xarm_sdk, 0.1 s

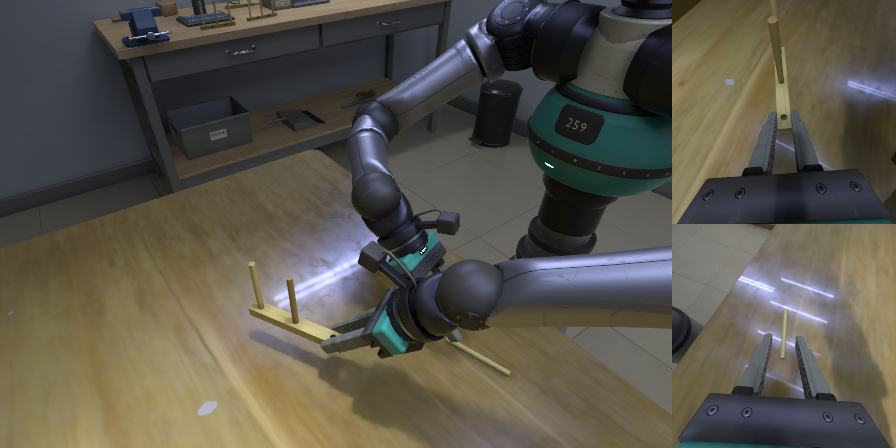R 344 60 52, -22 64 -73, 95 31 -2, 34. L 519 -6 78, 35 -61 -71, -87 -50 0, 19. Camera 695 302 551, -41 -68 -61, -84 54 -3
right.set_servo_cartesian([343.9, 59.6, 52.4, -178.4, -42.7, 106.7])
right.set_gripper_position(362)
left.set_servo_cartesian([519.4, -5.6, 77.8, 179.9, -44.5, -60.0])
left.set_gripper_position(206)

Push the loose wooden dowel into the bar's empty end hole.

right.set_servo_cartesian([341.9, 66.3, 39.7, -179.3, -43.0, 107.3])
right.set_gripper_position(314)
left.set_servo_cartesian([519.1, -5.7, 78.0, 179.9, -44.5, -60.0])
left.set_gripper_position(2)
